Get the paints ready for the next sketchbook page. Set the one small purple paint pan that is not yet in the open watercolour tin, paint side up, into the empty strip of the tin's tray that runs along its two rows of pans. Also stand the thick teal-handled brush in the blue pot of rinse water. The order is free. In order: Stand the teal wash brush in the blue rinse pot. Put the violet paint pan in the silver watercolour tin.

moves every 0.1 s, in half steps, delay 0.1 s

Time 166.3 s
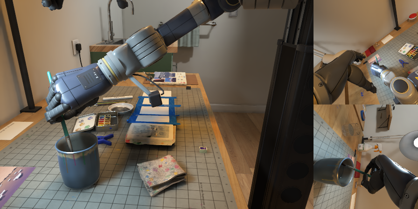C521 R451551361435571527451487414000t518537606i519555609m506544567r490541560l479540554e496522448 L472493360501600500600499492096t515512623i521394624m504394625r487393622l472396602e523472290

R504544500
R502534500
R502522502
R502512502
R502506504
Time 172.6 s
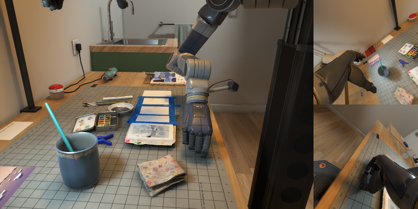C521 R533587388501600500492500400011t517529607i518565607m506543574r490540566l479539560e525544491 L472493360501600500600499492096t515512623i521394624m504394625r487393622l472396602e523472290

Ri500496501
Rt500502500i500495501
Rt501503500i501495500
Ri501495500
Rt500502500i500497500
Rt500501499i500498499m500500499l500500499
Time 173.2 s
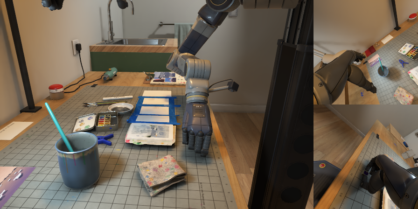C521 R533587388501600500492500400005t518532607i518559608m506543574r490540566l479539560e525544491 L472493360501600500600499492096t515512623i521394624m504394625r487393622l472396602e523472290

Rt500502498i500497498m500500497r500500497l501500497
R502496502500500502500
R502488504t500504498i501495498m500500497r500500497
R504476502t500503499m500500497r500500497l501500497
R498468504m500500497
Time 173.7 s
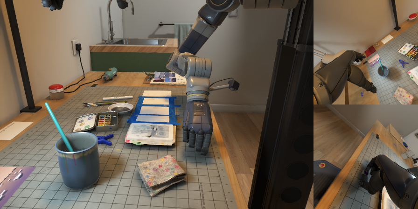C521 R533586388500600500492500400004t518533606i518559608m506543571r490540563l479539557e525544491 L472493360501600500600499492096t515512623i521394624m504394625r487393622l472396602e523472290

R476462517500498500500m500500497r500500497
R449460533500494500500m500500497r500500497l500501498
R430464545500492500500
R419470550500492500500m500500497r500501498e469448551
R415476553500490500500e477446551
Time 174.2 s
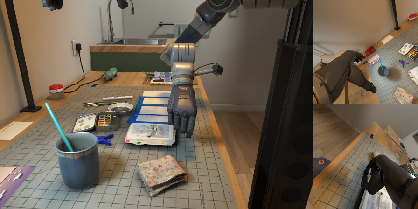C521 R520576396500600500496500400004t518533606i518559608m507544567r490540559l479540553e519538497 L472493360501600500600499492096t515512623i521394624m504394625r487393622l472396602e523472290

R415482555500490500500m500501498l500501499
R415486555500492500500
R415492555500492500500r499501499
R415496553500490500500
R413498553500490500500
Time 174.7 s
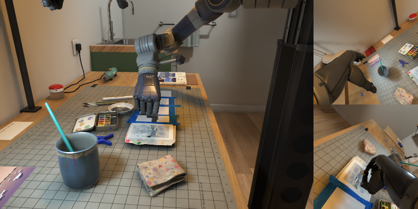C521 R496572411500600500505500400004t518533606i518559608m506544564r490541558l479541552e516524510 L472493360501600500600499492096t515512623i521394624m504394625r487393622l472396602e524472290

R415498555502490500500
R415496555500492500500
R415494553500492500500
R419498550500490502500e479482494
R432516543500492502500
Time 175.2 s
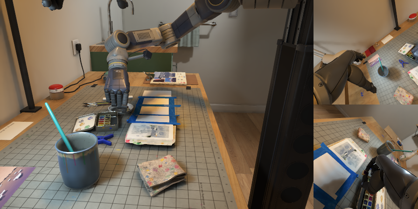C521 R472571425500600500513500401004t518533606i518559608m506544564r490542557l479541552e513519512 L472493360501600500600499492096t515512623i521394624m504394625r487393622l472396602e524472290

R449534533500494500500
R474536519
R493528507
R502516500
R502508500
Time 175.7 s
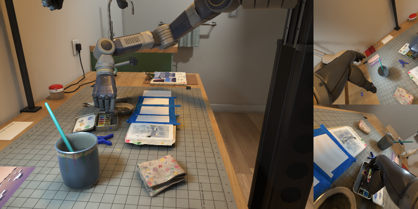C521 R463579431500600500517500401004t518533606i518559608m506544564r490542557l479541552e511520509 L472493360501600500600499492096t515512623i521394624m504394625r487393622l472396602e524472290

hold
hold
hold
R502504500
R504512500
R504520498
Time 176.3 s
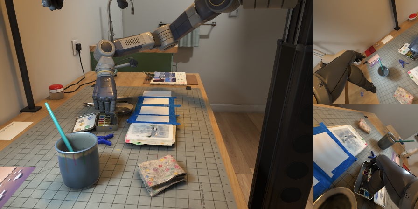C521 R463580431500600500517500401004t518533606i518559608m506544564r490542557l479541552e511521508 L472493360501600500600499492096t515512623i521394624m504394625r487393622l472396602e524472290

R504524498
R504522498e497504494
R502518500
R500512502
R502508502
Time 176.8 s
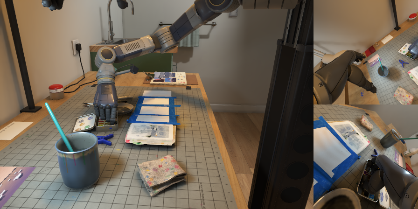C521 R463586431500600500517500401004t518533606i518559608m506544564r490542557l479541552e511522507 L472493360501600500600499492096t515512623i521394624m504394625r487393622l472396602e524472290

R502504500
hold
hold
Rt500501499i500498499
Rt500499500i500499500
R502500502t500498500i500502500
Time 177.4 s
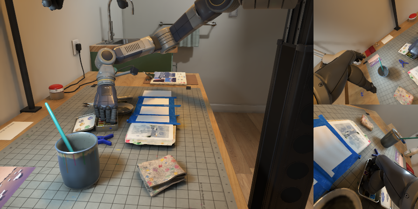C521 R463587431500600500517500401004t518533606i518559608m506544564r490542557l479541552e511523506 L472493360501600500600499492096t515512623i521394624m504394625r487393622l472396602e524472290

Rt500497501i500503500
Rt500496501i500505500
Rt500496501
Rt500496500
hold
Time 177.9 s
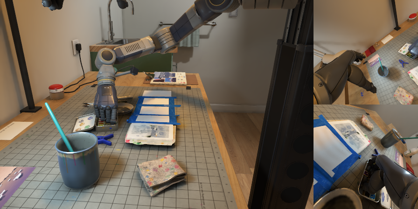C521 R463587431500600500517500401011t518528607i518564608m506544564r490542557l479541552e511523506 L472493360501600500600499492096t515512623i521394624m504394625r487393622l472396602e524472290

R502492502t500498499
R502478500
R510460503t499502500i499501500m500499503r500500502l500499502
R527442511m500500506r500498503
R548436519t500502500m500500506r500499506l500498505e524476542
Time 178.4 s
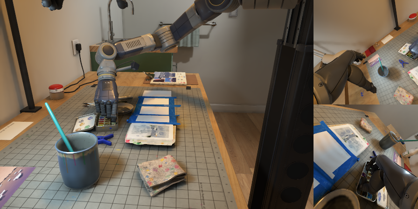C521 R465581431500600500517500401012t517527606i518565608m506544566r490541558l478541553e512522508 L472493360501600500600499492096t515512623i521394624m504394625r487393622l472396602e524472290

R567442523m500500506e537478549
R577448526m500499504r500500504l501499504e547484550
R579448528m500500503
R571454525m500500502r500500502l501500502
R554464519
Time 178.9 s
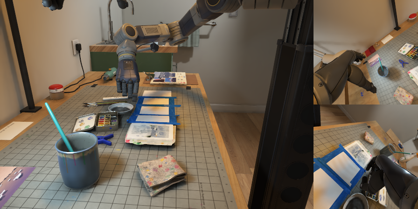C521 R481567437499600500517500401011t518528606i517565608m507543573r490540564l479539558e523517521 L472493360501600500600499492096t515512623i521394624m504394625r487393622l472396602e524472290

R533478513
R515490507r500500501
R504498502
hold
hold
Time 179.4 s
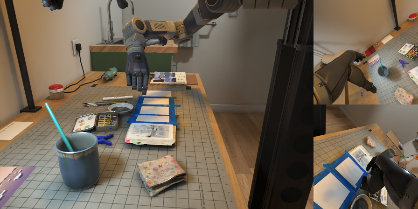C521 R489562440500600500517500401011t518528606i517565608m507543574r490540566l479539560e529516525 L472493360501600500600499492096t515512623i521394624m504394625r487393622l472396602e523472290

hold
hold
hold
hold
hold
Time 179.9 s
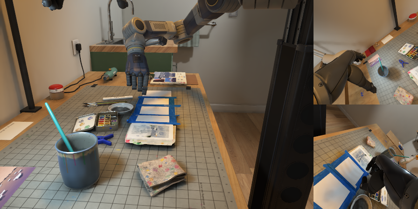C521 R489562440500600500517500401011t518528606i517565608m507543574r490540566l479539560e529516525 L472493360501600500600499492096t515512623i521394624m504394625r487393622l472396602e524472290

hold
hold
hold
hold
hold
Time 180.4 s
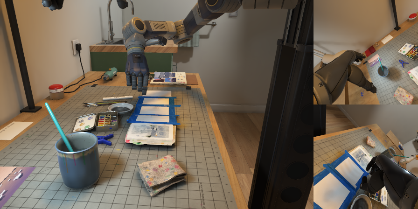C521 R489562440500600500517500401011t518528606i517565608m507543574r490540566l479539560e529516525 L472493360501600500600499492096t515512623i521394624m504394625r487393622l472396602e524472290

done
